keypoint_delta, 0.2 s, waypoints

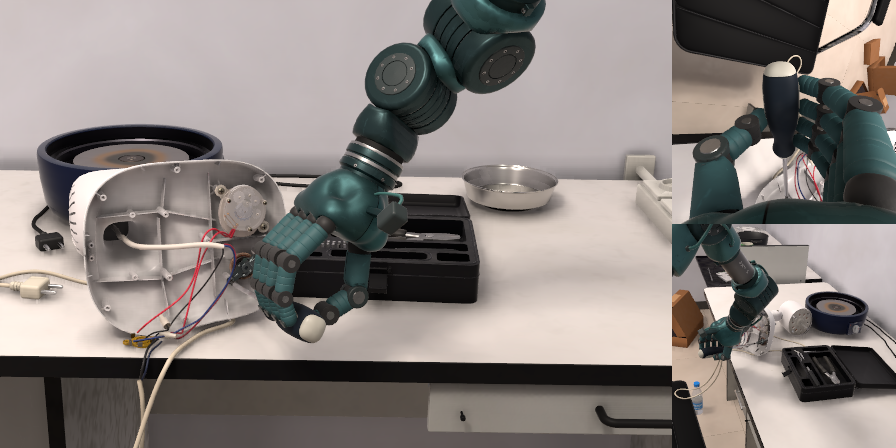R -32 421 954, -45 83 -34, -80 -54 -26, 24, tips 0 -23 145, 35 19 146, 12 19 146, -12 18 146, -35 16 146. Camera 510, 1 33 94, 100 -2 0

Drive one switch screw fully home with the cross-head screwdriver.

R452480482578516533595555534t500527489i500488496m500486495r500489496l500491497
